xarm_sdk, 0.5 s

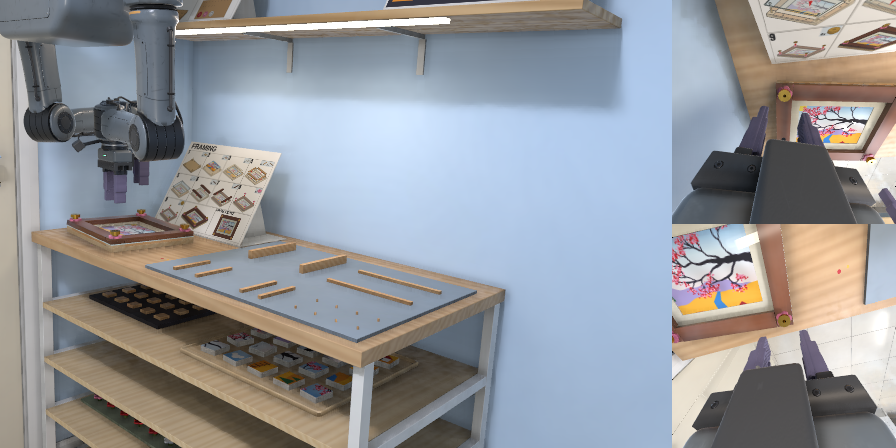R 183 114 144, 1 0 -100, -10 -100 0, 44. L 415 353 147, 0 -1 -100, -28 -96 1, 44. Base. Camera -679 -1320 402, 76 62 -18, 64 -77 6
right.set_servo_cartesian([182.6, 113.9, 143.9, 179.9, -0.4, -5.6])
right.set_gripper_position(397)
left.set_servo_cartesian([415.0, 353.4, 147.0, 179.6, -0.1, -16.1])
left.set_gripper_position(398)
base.move(0.0, 0.0, 0.0)

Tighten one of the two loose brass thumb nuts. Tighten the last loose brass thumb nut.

right.set_servo_cartesian([182.6, 114.1, 146.9, 180.1, -0.3, -1.6])
left.set_servo_cartesian([415.0, 353.5, 146.6, 179.6, -0.1, -16.2])
